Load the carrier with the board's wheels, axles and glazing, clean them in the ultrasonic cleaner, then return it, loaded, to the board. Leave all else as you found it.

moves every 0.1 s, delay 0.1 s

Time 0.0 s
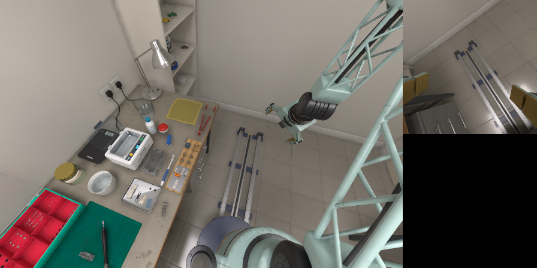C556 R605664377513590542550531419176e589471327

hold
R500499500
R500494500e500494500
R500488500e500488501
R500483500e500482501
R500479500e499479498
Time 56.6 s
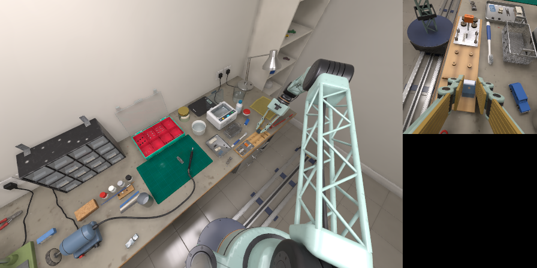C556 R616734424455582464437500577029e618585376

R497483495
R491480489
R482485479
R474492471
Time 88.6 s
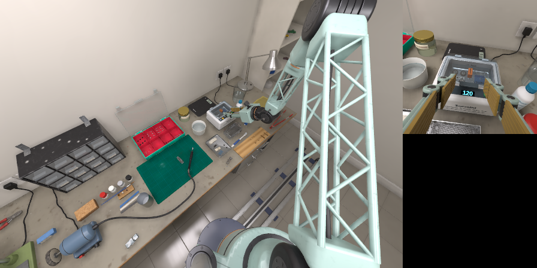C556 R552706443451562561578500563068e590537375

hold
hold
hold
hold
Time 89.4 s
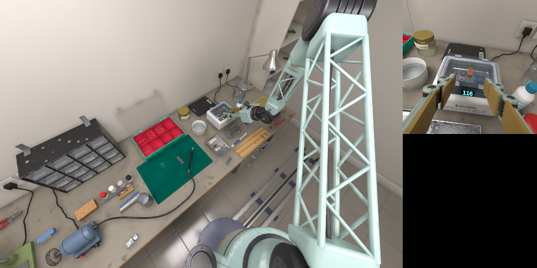C556 R552706443451562561578500563068e590537375

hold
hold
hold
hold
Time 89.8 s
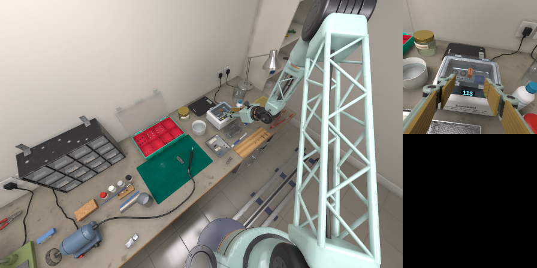C556 R552706443451562561578500563068e590537375

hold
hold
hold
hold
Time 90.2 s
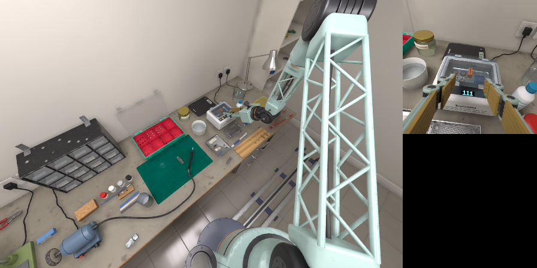C556 R552706443451562561578500563068e590537375

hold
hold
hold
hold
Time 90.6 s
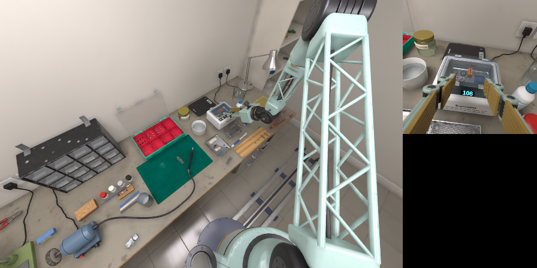C556 R552706443451562561578500563068e590537375

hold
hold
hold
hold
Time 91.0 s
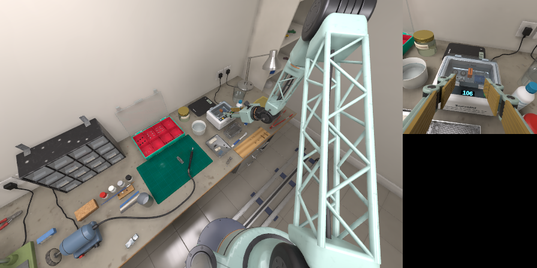C556 R552706443451562561578500563068e590537375

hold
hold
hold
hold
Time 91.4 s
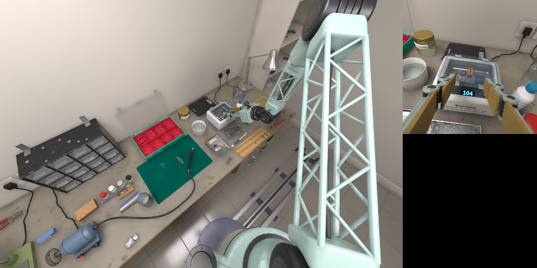C556 R552706443451562561578500563068e590537375

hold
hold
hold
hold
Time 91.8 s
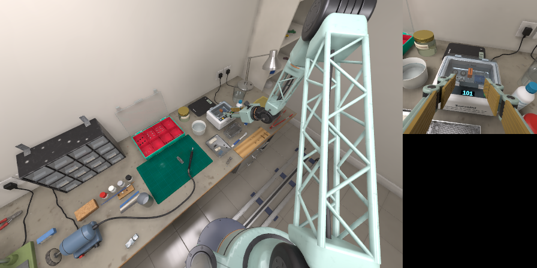C556 R552706443451562561578500563068e590537375

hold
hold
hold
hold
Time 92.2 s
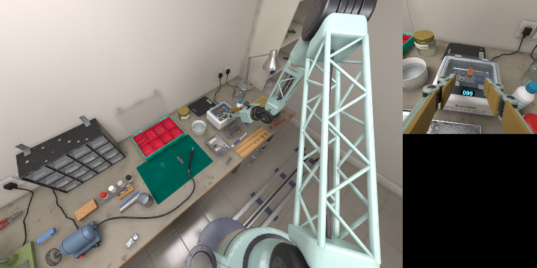C556 R552706443451562561578500563068e590537375

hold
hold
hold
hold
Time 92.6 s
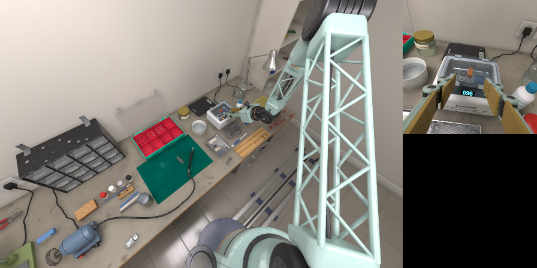C556 R552706443451562561578500563068e590537375

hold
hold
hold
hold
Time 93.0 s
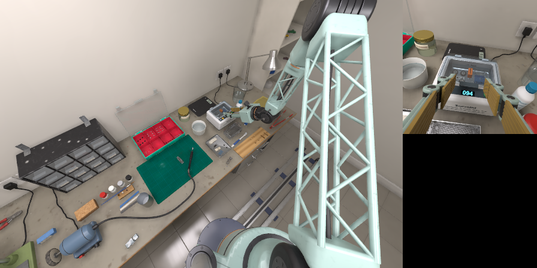C556 R552706443451562561578500563068e590537375

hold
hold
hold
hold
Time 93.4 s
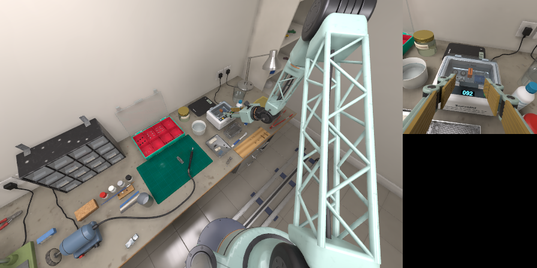C556 R552706443451562561578500563068e590537375

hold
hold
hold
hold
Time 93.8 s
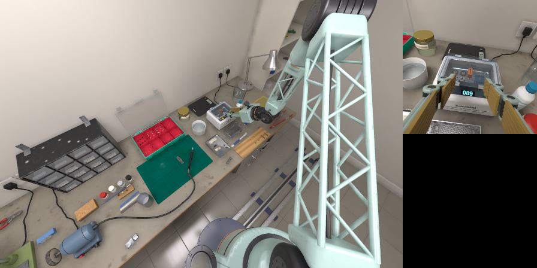C556 R552706443451562561578500563068e590537375

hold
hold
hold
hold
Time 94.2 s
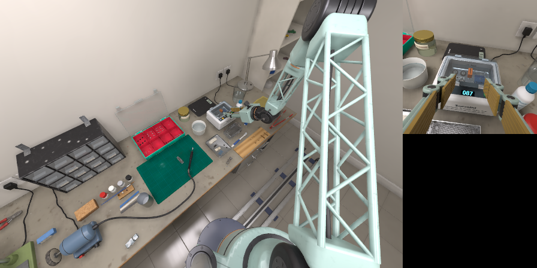C556 R552706443451562561578500563068e590537375

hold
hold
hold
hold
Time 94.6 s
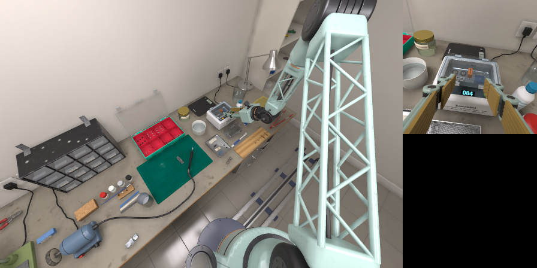C556 R552706443451562561578500563068e590537375

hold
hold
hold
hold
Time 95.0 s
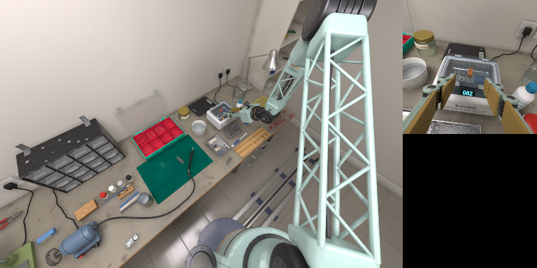C556 R552706443451562561578500563068e590537375

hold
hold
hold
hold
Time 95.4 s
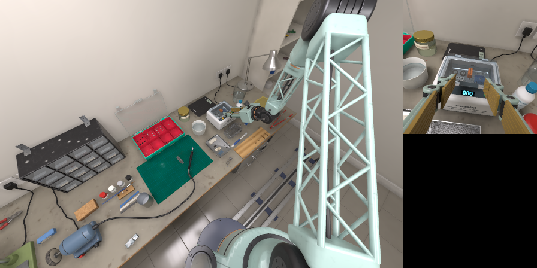C556 R552706443451562561578500563068e590537375

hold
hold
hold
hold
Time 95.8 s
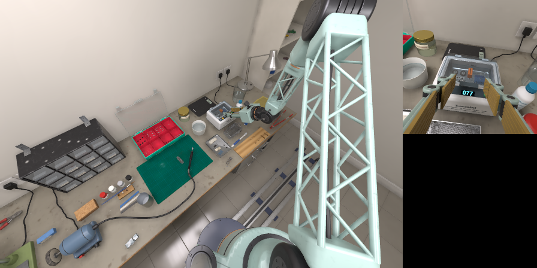C556 R552706443451562561578500563068e590537375

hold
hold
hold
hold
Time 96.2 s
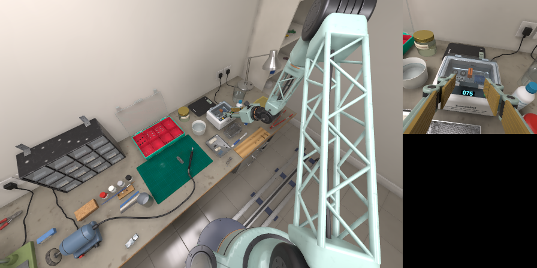C556 R552706443451562561578500563068e590537375

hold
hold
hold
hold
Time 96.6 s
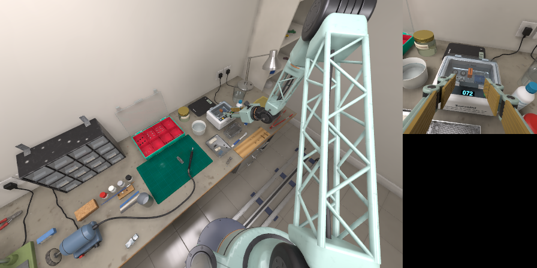C556 R552706443451562561578500563068e590537375

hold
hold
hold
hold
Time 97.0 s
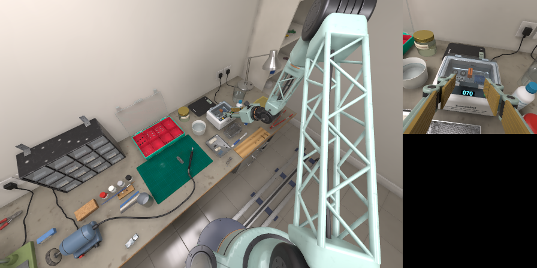C556 R552706443451562561578500563068e590537375

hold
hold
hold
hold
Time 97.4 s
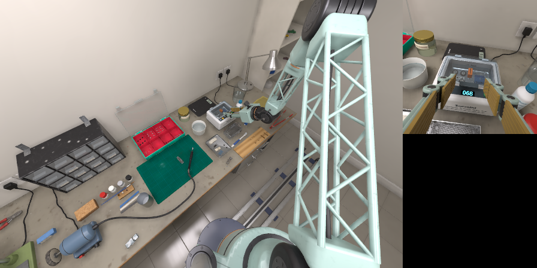C556 R552706443451562561578500563068e590537375

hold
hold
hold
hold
